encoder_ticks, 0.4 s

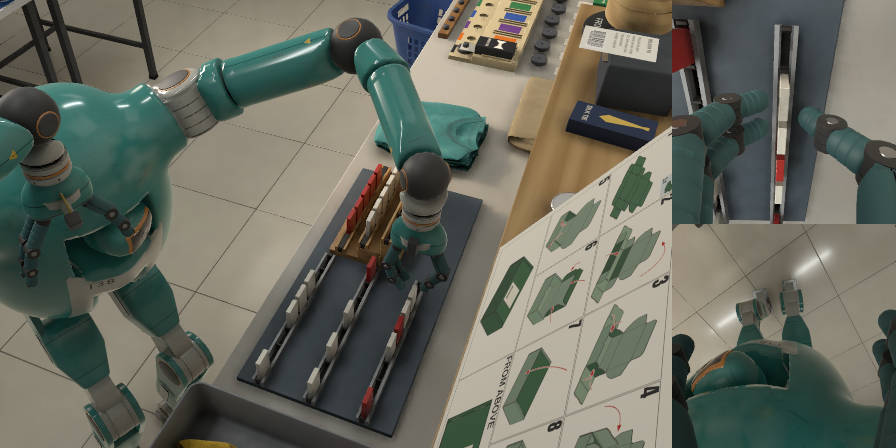R joints 143 65 -60 131 136 -96 -156, 256 -96 249, 0 -1 -100, -15 -99 1, 126, tips 0 -75 145, 12 74 147, -12 74 147. L joints 134 76 -111 88 -68 77 54, 563 316 86, 1 1 -100, 93 37 1, 21, tips 0 19 146, 12 -18 146, -12 -18 147. Torso joints 390. Camera 992 -318 963, -50 51 -70, 72 70 0
3669,2783,1362,3536,3599,958,267,126,0,-75,145,12,74,147,-12,74,147,3571,2916,784,3047,1279,2927,2661,21,0,19,146,12,-18,146,-12,-18,147,390

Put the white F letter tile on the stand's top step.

3669,2784,1362,3537,3599,958,267,126,0,-75,145,12,74,147,-12,74,147,3542,2915,781,3063,1264,2893,2670,6,0,11,146,12,-12,147,-12,-10,147,390
